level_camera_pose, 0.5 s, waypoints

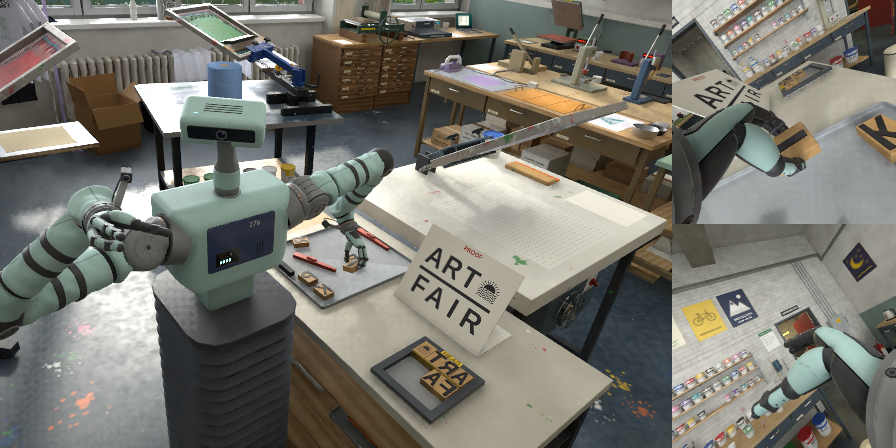R -242 405 640, 93 -3 -38, -36 -35 -86, 81, tips 13 -10 103, 18 89 104, 3 90 105. L 148 1001 1498, -5 92 -38, -71 23 66, 39, tips 13 -13 104, 17 -65 105, 4 -65 105. Base. Camera 1083, 4 49 87, 100 -9 0
R440601410593497462464465414081t500500500i500500500m500500500 L537750625495592462429523566039t500500500i500500500m500500500 B500500500

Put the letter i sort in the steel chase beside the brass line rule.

L549749597496591459432527568024t501481496i500511498m500507498
